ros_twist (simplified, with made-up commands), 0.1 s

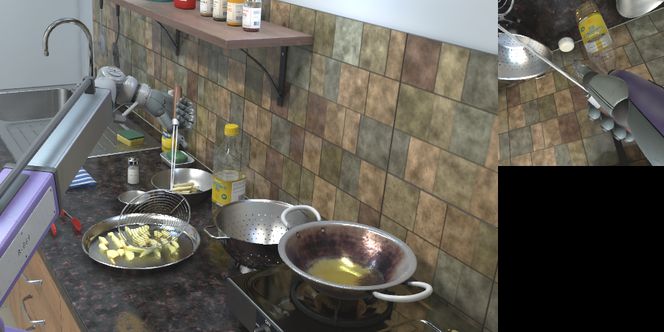R 149 825 332, 99 -12 8, 14 68 -72, 0, tips 64 96 79, 21 35 70, 5 30 65, -11 28 62, -27 33 63. Camera 612 -576 799, -21 91 -37, 97 25 6

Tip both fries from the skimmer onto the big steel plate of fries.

twist: {linear: {x: 0.000, y: 0.000, z: 0.000}, angular: {x: 0.00, y: 0.00, z: 0.00}}
gripper: {position: 0.000}
thumb: {thumb_x: 0.000, thumb_y: 0.000, thumb_z: 0.000}
index: {index_x: 0.000, index_y: 0.000, index_z: 0.000}
middle: {middle_x: 0.000, middle_y: 0.000, middle_z: 0.000}
ring: {ring_x: 0.000, ring_y: 0.000, ring_z: 0.000}
little: {little_x: 0.000, little_y: 0.000, little_z: 0.000}
